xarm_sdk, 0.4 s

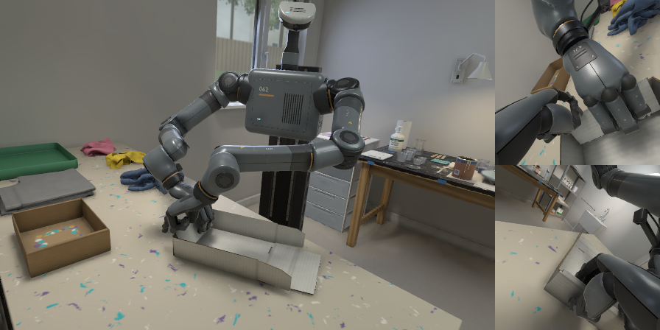R 504 -105 38, 1 13 -99, -4 99 13, 20, tips 17 30 122, 25 67 124, 6 67 124, -14 66 121. L 596 -92 56, 0 2 -100, -22 97 2, 0, tips 35 -77 94, 30 -110 121, 6 -40 65, -13 -38 60. Base. Camera 1173 293 482, -89 -34 -31, -38 92 7
right.set_servo_cartesian([504.4, -105.2, 37.6, 172.3, 0.6, -178.1])
right.set_gripper_position(178)
right.move_thumb(16.8, 30.3, 122.1)
right.move_index(25.3, 66.5, 124.3)
right.move_middle(5.6, 67.4, 124.5)
right.move_ring(-14.3, 66.3, 120.8)
left.set_servo_cartesian([596.3, -92.3, 56.0, 179.1, 0.2, -167.2])
left.set_gripper_position(0)
left.move_thumb(35.2, -77.5, 93.8)
left.move_index(29.5, -110.0, 120.9)
left.move_middle(5.6, -40.2, 64.7)
left.move_ring(-13.1, -38.0, 59.5)
base.move(0.0, 0.0, 0.0)

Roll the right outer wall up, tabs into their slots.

right.set_servo_cartesian([506.5, -105.3, 28.5, 172.3, 0.4, -178.2])
right.set_gripper_position(46)
right.move_thumb(21.4, 60.0, 109.6)
right.move_index(24.3, 49.0, 118.3)
right.move_middle(5.6, 58.1, 121.1)
right.move_ring(-14.3, 61.3, 119.8)
left.set_servo_cartesian([597.4, -87.1, 42.7, 178.5, 0.3, -167.1])
left.move_thumb(35.5, -75.9, 95.8)
left.move_index(29.4, -109.3, 120.5)
left.move_middle(5.6, -40.2, 64.6)
left.move_ring(-12.8, -38.0, 59.5)
